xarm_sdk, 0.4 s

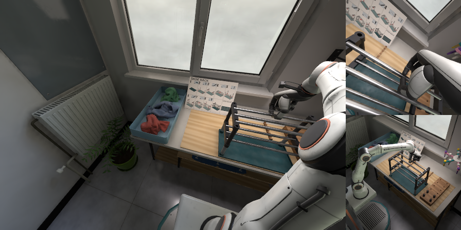R 641 -222 278, -21 0 -98, 98 -5 -21, 0, tips 24 52 154, 26 82 155, 9 64 89, -15 61 80, -31 59 72. Base. Camera 21 180 731, 70 22 -68, 29 -96 0
arm.set_servo_cartesian([641.0, -222.4, 277.6, -168.1, 0.8, 87.3])
arm.set_gripper_position(0)
arm.move_thumb(24.3, 51.5, 153.9)
arm.move_index(25.8, 81.8, 155.4)
arm.move_middle(9.2, 63.6, 88.9)
arm.move_ring(-14.5, 60.5, 79.6)
arm.move_little(-31.2, 59.5, 72.3)
base.move(0.0, 0.0, 0.0)

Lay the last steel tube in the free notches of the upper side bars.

arm.set_servo_cartesian([641.1, -222.3, 276.1, -168.1, 0.8, 87.3])
arm.set_gripper_position(14)
arm.move_thumb(24.4, 50.4, 154.0)
arm.move_index(25.7, 83.0, 155.7)
arm.move_middle(9.2, 63.9, 89.7)
arm.move_ring(-14.1, 60.4, 80.0)
arm.move_little(-30.6, 59.4, 72.3)
base.move(0.0, -0.2, 0.0)
